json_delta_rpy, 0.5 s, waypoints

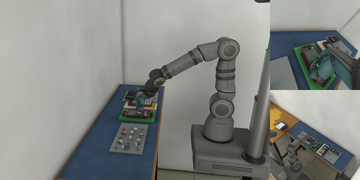R 444 12 41, 15 27 -95, 49 -86 -17, 3, tips 15 26 91, 15 49 92, 6 36 58. Base. Camera 277 1026 538, 17 -92 -35, -98 -18 0

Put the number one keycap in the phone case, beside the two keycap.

{"arm": {"position": {"x": -6.4, "y": -13.7, "z": -6.8}, "rotation": {"roll": -14.4, "pitch": -9.2, "yaw": -28.3}, "grip": 0.00, "thumb": {"thumb_x": 0.1, "thumb_y": 2.4, "thumb_z": -0.9}, "index": {"index_x": -0.1, "index_y": -2.3, "index_z": -1.0}, "middle": {"middle_x": -0.1, "middle_y": -0.1, "middle_z": 0.6}}}
